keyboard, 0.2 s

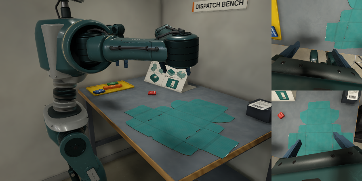R 182 235 925, 34 85 40, 80 -4 -59, 110. L -96 259 1218, 4 100 -8, 49 -9 -87, 110. Base. Camera 519, -1 33 94, 100 3 0

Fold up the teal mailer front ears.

R> a22 f13 s15 k4 e7 j10
